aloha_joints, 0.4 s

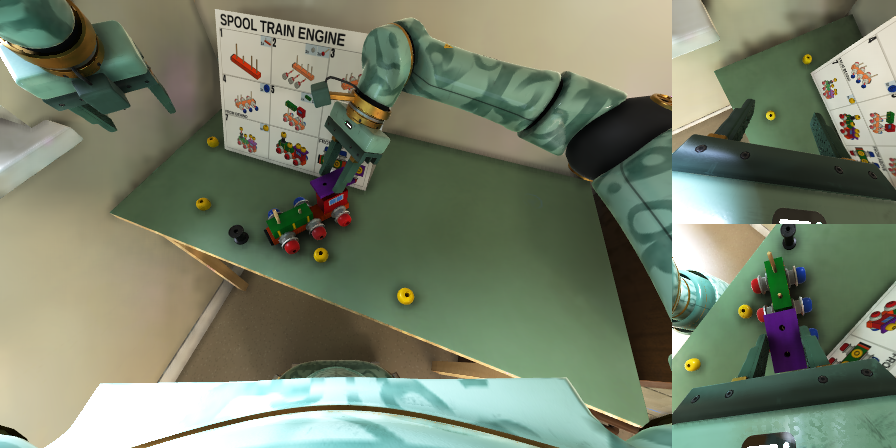R joints 99 22 -82 89 -101 94 -85, 514 3 115, -26 42 -87, 86 51 -1, 43. L joints 143 57 -112 121 -133 107 58, 543 305 234, 44 25 -86, 51 -86 1, 78. Torso joints 172. Base. Camera 213 0 447, 51 -1 -86, -1 -100 0
[2.503, 0.996, -1.958, 2.120, -2.328, 1.872, 1.010, 0.70, 1.733, 0.392, -1.424, 1.546, -1.756, 1.643, -1.480, 0.39, 0.172, 0.000, 0.000, 0.000]

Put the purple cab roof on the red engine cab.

[2.503, 0.997, -1.958, 2.119, -2.327, 1.872, 1.010, 0.70, 1.715, 0.386, -1.431, 1.540, -1.764, 1.623, -1.479, 0.30, 0.172, 0.000, 0.000, 0.000]
